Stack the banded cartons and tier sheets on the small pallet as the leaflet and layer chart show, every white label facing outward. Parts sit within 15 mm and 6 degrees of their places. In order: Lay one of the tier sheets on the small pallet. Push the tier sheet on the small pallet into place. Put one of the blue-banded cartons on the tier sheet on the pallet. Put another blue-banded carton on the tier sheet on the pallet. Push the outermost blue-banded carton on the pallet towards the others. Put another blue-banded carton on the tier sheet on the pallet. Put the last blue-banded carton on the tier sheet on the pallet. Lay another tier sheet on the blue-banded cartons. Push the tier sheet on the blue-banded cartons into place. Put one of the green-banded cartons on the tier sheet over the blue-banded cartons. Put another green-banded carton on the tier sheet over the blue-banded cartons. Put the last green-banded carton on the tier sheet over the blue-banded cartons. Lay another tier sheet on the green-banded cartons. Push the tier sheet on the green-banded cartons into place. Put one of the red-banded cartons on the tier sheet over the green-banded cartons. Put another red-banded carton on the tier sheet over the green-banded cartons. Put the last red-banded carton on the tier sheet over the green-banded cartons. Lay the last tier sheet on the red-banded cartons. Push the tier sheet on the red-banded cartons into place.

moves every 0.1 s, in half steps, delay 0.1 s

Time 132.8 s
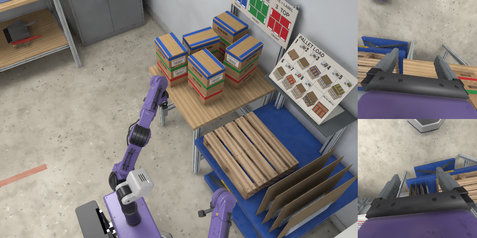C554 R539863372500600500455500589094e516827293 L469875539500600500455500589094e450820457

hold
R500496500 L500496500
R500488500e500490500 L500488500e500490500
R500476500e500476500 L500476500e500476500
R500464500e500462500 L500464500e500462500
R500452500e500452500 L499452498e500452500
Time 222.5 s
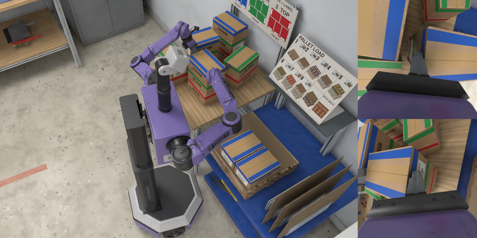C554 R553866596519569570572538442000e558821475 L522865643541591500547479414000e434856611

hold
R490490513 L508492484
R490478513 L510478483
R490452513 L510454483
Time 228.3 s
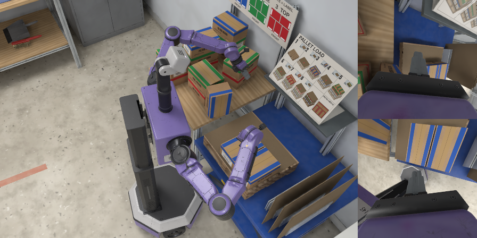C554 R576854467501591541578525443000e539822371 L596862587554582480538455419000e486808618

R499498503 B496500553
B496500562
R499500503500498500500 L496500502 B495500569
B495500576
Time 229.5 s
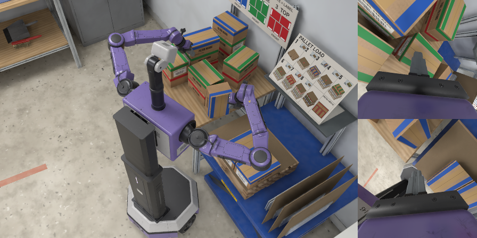C554 R562854531477591534597525499000e588822433 L510862640556582515578455456000e399808600

B497500547
L504500498 B497500536
B498500524
R501500497 L504500498 B499500512
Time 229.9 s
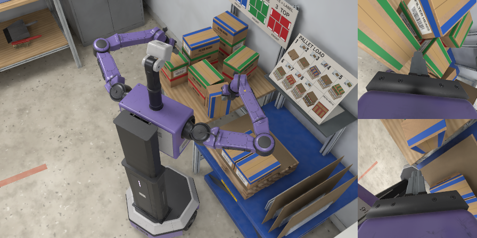C554 R555854542473591531596525511000e592822447 L489862644553582522583455467000e386808591

R503500497500502500500 L504500498500502500500
L504500500
hold
hold
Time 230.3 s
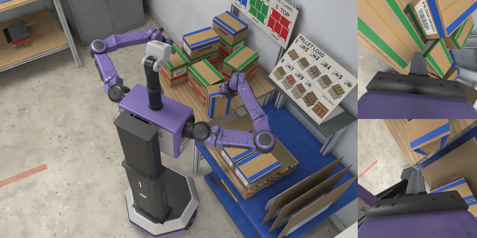C554 R554854542472591531596525511000e593822447 L488862644553582523583455467000e385808591

hold
R503502501504500500500 L502502495501500497500
R509506501508498503500 L505506487505500496500
R518510501517496504500 L513514475511500491500
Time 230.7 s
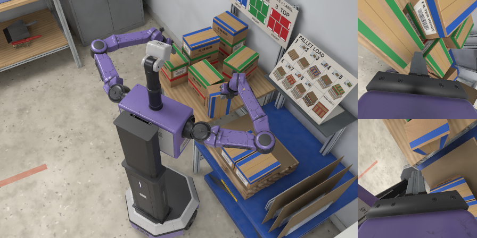C554 R555854543472590532596525512000e592823446 L488862643554581523583455467000e385809591

R529516501525496507500 L521520461518500486500
R536522502536494509500 L528526447522500480500
R543526504541492511500 L532530437525502477500
R546526502546490511500 L536532431527502476500
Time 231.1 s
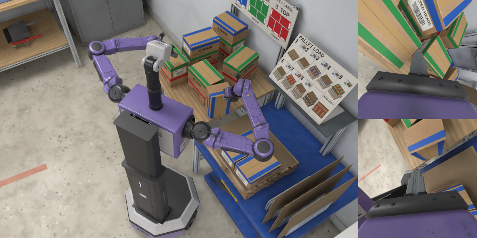C554 R560857543467582546594527520000e589828436 L492866636561573532578451461000e381811590

R547526504546490511500 L537534428529504475500
R549528503546490511500 L537536428529504477500
R547528504546490511500 L537534428529506477500
R549528503546488511500 L536532431530508479500
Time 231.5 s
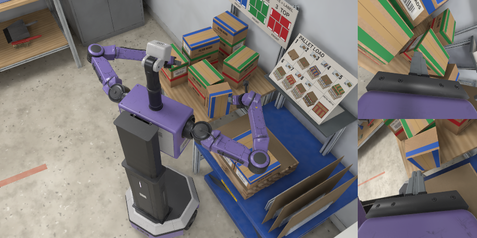C554 R568862543458565563591526533000e583833425 L498872624570558541571449451000e380817590

R549528503546488511500 L536532431530508479500
R550528505546488511500 L536532431533508480500
R550528505545488509500 L538532430533508480500
R547530509544488508500 L538532430532508484500
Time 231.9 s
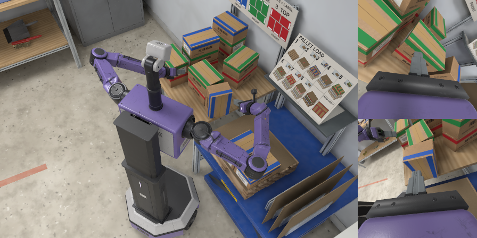C554 R576867544450544574586522546000e581836423 L504878613578542547563451440000e383826593

R542532513542488506500 L540532429533506486500
R533538521535486507500 L543534426533502491500
R524544531526486506500 L546532424533496495500
R514546540519486505500 L545530427530490498500
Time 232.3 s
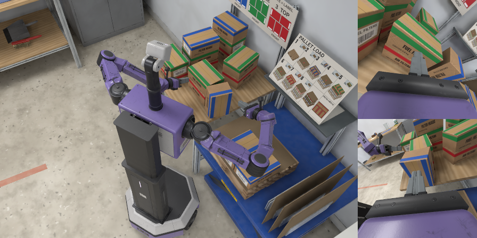C554 R582873547442526577581514556000e585835429 L511884601581528552559460430000e394834599

R507546543512488502500 L544528430527486502500
R501546545507488501500 L541528433525484503500
R498546546505486502500 L542528430526484504500
R497550549505486502500 L542530430526482504500e635562487
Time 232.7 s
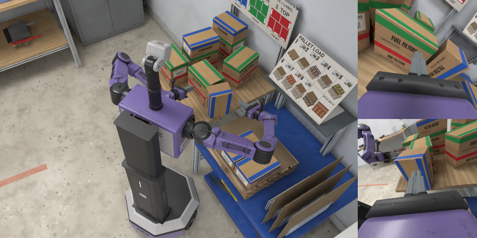C554 R583880554436521574577512563000e592832443 L518889589576520562565472430000e416842601

R496556554506486504500 L547534426528480506500e643572469
R495558556508484503500 L551536420528478506500
R494560559508484503500e506558593 L553536415531478507500
R495560561507484501500e499564596 L553536413531478507500
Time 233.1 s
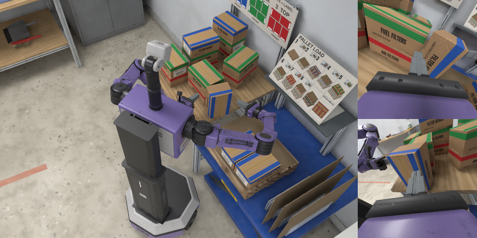C554 R582889562430517569571511570000e594837454 L525893578569512572573484433000e433851597

R495558556505486502500e490566586 L549534419529480507500
R497550549505486502500e485562578 L544530428525482507500
R496538536e486550560 L533524445518486506500
R498526527503494501500e487536542 L523516462512490504500e533540449
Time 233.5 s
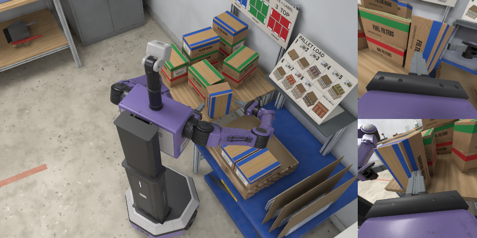C554 R582899572423513562563510577000e593850472 L534900564559501581581498441000e457863581

L511508480
R500506506
L501500497
L499500498500500500500
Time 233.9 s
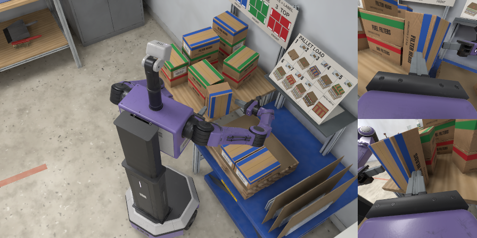C554 R582901574422513561563509577000e592852475 L535901561557500582582500443000e459866578

hold
L500500500
hold
R498500501
hold
R498500501
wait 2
R495502509 L499502507
R490504517 L499504518
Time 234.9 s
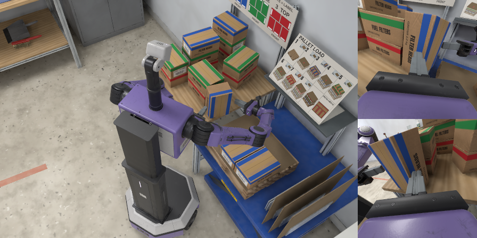C554 R582901574422513562563509577000e592852475 L535901561557500582582500443000e459866578

R481508532e490522524 L498510538
R472512542e485530526 L499514550
R468514544e485532526 L502514556
R469512539e485530521 L506512550
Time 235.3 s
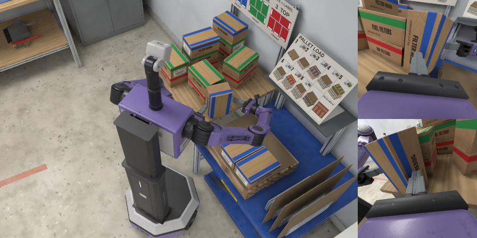C554 R579902578422513561562510578000e590854478 L535902566557499582582500443000e457865579

R476508525e489522511 L506508536
R481504512e494518500 L508504520
R476502499500500500500e496514486 L517502510
R469500493e498514475 L525500509
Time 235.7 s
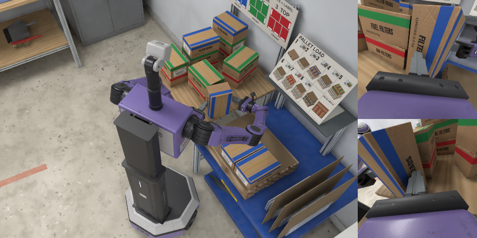C554 R574903583422513561563509577000e588859480 L537904573557499582582500443000e455864582

R473500492e500510478 L524500505
Re499508487
R472500494
hold
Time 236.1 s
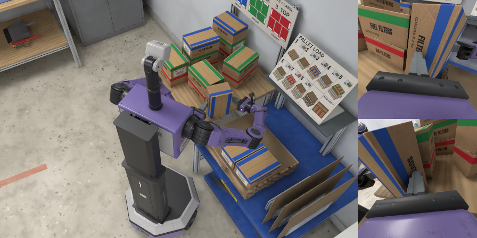C554 R574903583424514564565509575000e588860477 L537904573555499583583500445000e456864581

L520500507
R502500499500500500500 L502500499500500500500
hold
hold
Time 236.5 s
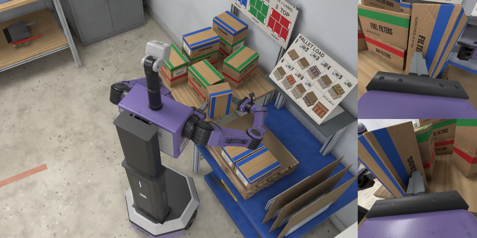C554 R574903583425514565566509575000e588860476 L537904573555499584584500445000e456865581

hold
R500500500
hold
R496500500501496502500 L507500501500506500500
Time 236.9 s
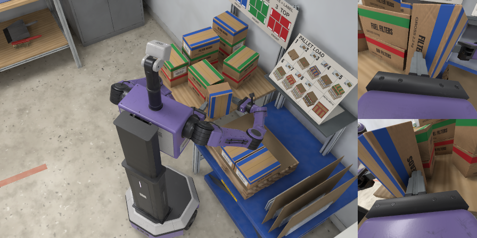C554 R574903583425514565566509575000e588860476 L537904573555499584584500445000e456864581

R490500498499492503500 L510500504499510503500
R486500497 L516500506
R481500497501494502500 L520500507
R481500495 L522500506
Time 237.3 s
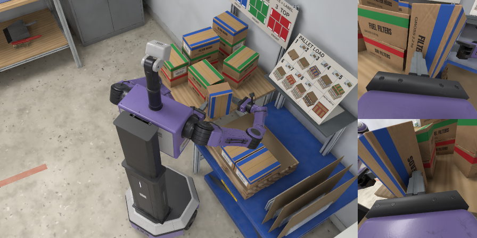C554 R574903582424514563564509576000e588860477 L538904573558500582582500442000e455864582

hold
hold
L519500505500504500500
hold
